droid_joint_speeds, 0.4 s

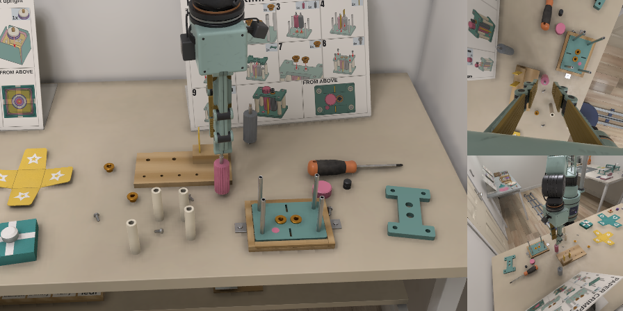R joints 42 35 97 -1 48 41, 620 -526 154, -1 -1 -100, -99 -13 1, 42. Torso joints 46. Base. Camera -322 -510 869, 77 -3 -63, -5 -100 0

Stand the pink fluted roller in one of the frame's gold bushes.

[-0.01, 0.02, 0.00, -0.01, -0.02, 0.01, 0.76, 0.000, 0.000, 0.000, 0.000]
